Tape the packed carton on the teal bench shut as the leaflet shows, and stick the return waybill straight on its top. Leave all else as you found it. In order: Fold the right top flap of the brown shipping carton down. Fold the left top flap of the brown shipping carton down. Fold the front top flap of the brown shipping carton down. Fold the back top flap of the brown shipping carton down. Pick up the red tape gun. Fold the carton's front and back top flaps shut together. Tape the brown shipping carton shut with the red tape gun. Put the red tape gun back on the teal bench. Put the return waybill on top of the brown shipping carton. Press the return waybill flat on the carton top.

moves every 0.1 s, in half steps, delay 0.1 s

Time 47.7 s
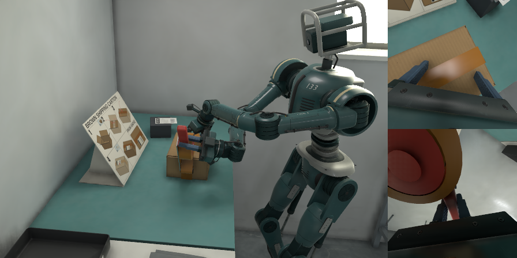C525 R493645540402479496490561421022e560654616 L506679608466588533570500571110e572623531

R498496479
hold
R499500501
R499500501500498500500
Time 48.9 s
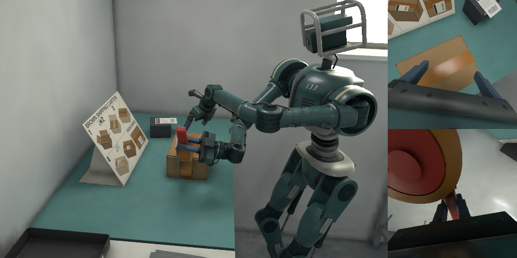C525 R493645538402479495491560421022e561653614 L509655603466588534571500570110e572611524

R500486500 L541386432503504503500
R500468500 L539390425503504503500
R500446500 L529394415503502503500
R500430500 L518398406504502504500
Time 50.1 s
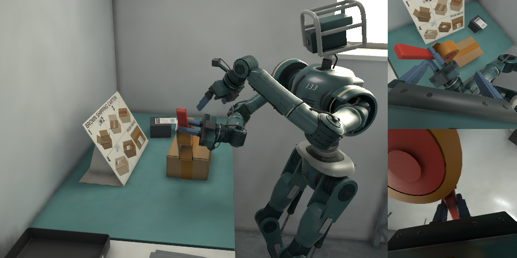C525 R492628538402479496491560421022e557647614 L523612534456575550575500566110e605606474

L522532420509508508500e565532462
L513524450506504505500
L506512478
L501504493
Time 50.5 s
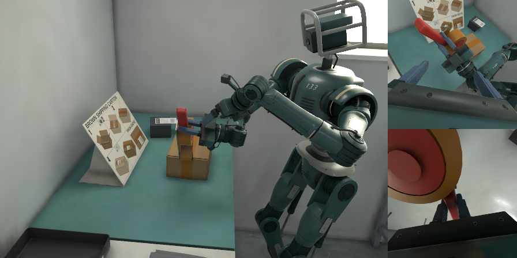C525 R492628538402479496491560421022e557647614 L527617522455570555578501563110e615611468

hold
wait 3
R503498500
hold
hold
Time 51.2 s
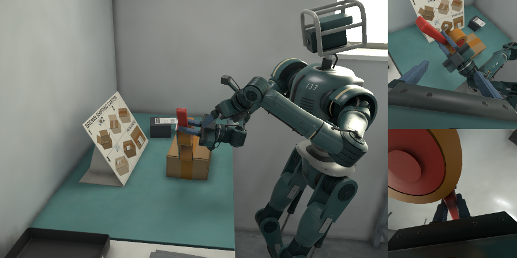C525 R493628538402479496491560421022e557647614 L526618521455571555578500563110e615611469

hold
B501501501
B504504504
B508509509
R500500497 B512514514
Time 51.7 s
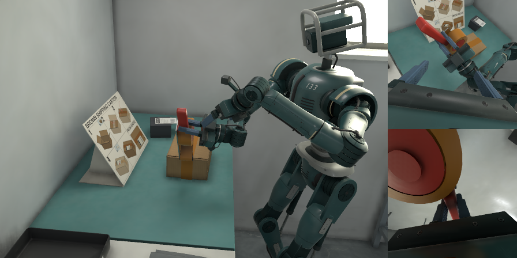C525 R493627535402479495491560420022e556647611 L526617519455571554577501563110e616611466

B516518519
B519522522
B523526526
B525529529
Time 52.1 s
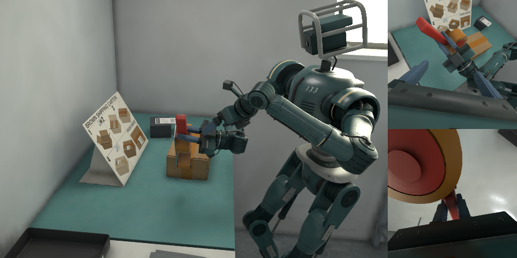C525 R492628516403479489496560420022e550647593 L527618502452571552573501568110e619611453

B527532532
B529534534
L501500501500502500500 B531536537
L500500500 B532537538
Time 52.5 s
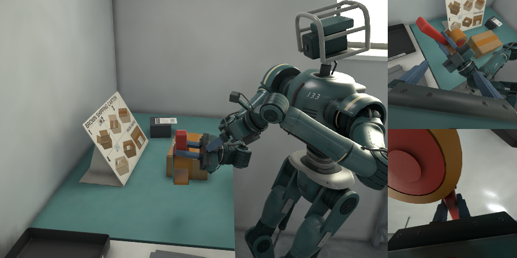C525 R494628483405479479504560420022e543647565 L529618473447571547566501575110e627611433

B533538538
B533538538
B532538538
B531536537
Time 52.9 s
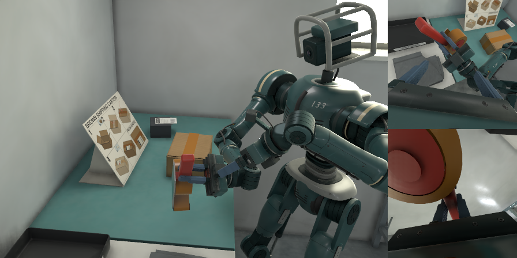C525 R499628445408479468514560421022e539647533 L536618440442571540557500582110e638611412

B529534535
B527532533
B525530530
B523526527
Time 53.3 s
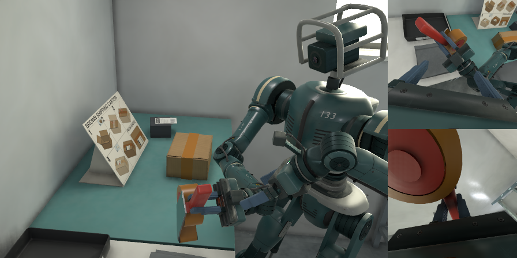C525 R509628413412479458522560423022e539647505 L546618411438571534548500587110e649611395

B520522523
B517519519
B513515515
B509510510
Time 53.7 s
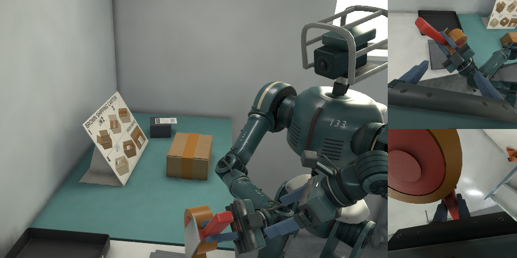C525 R516628392415479452527560425022e540647488 L553618393436571530542500591110e657611385

B505505505
hold
hold
hold
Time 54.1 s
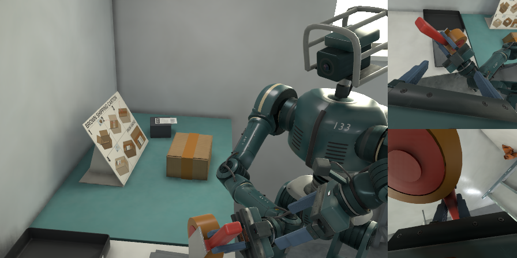C525 R518628388415479451528560425022e540647486 L555618389435571529541500591110e658611383

hold
hold
R485502511507492501500
R468508523513480504500
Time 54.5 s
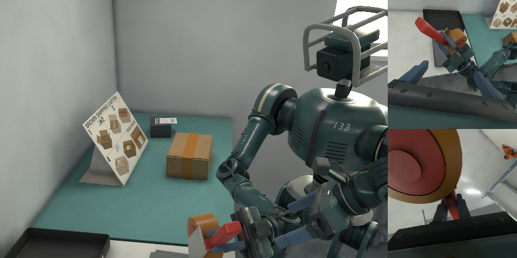C525 R517628389417480449530561427022e538647488 L555618389435571529541500591110e658611383

R449516535522468506500
R445520542530458511500
R447518546535452518500e394478625
R454520547535450524500e403456628
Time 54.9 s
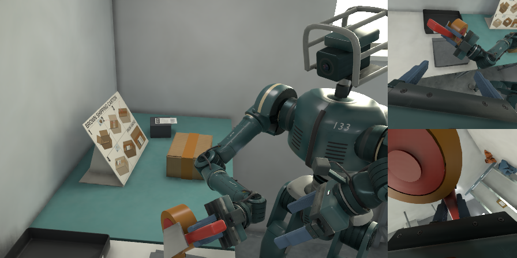C525 R505632398437488423544576452022e517648511 L555618390435571529541500591110e658611383

R457520553531450531500e421448628
R458524561526452537500e442452626
R450526576520458543500e465468625
R445528588518464549500e490496618
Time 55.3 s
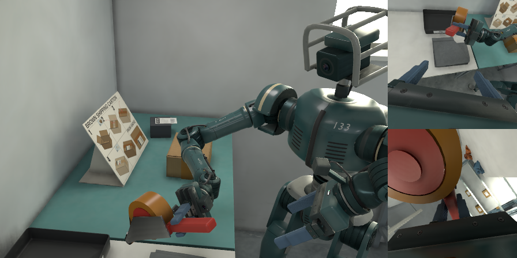C525 R495638412471493405533593483022e504639539 L555618390435571529541500591110e658611383

R449532589516470550500e512524606
R457534583518476549500
R459540587521476549500
R456542598522474550500
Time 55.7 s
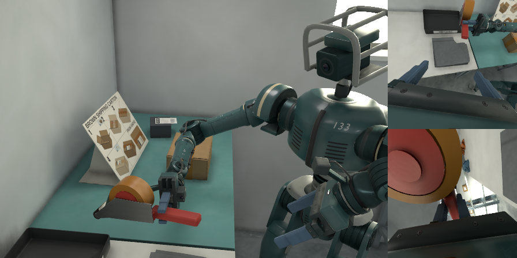C525 R486645431494502400499600502022e509647558 L555618389435571529541500591110e658611383

R454548607522472550500
R461546608521468549500
R464548608523464543500
R465550606527462536500
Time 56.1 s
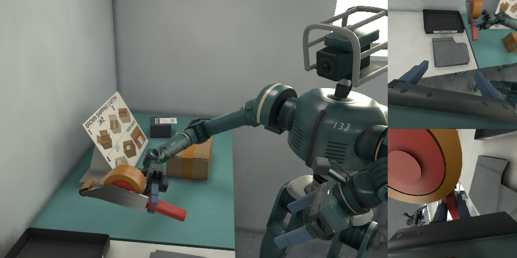C525 R478657455515521403463592514022e513647570 L555618390435571529541500591110e658611383

R465552609532462527500
R464554611542466522500
R462554606553474516500
R462552601560484509500
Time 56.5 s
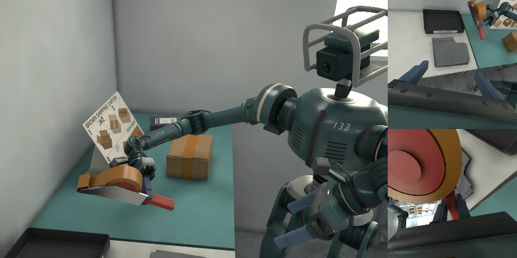C525 R470669480533554422444577530022e509638572 L555618390435571529541500591110e658611383

R462548595564494504500
R463544591565502505500
R464538581564508504500
R464536575561516504500
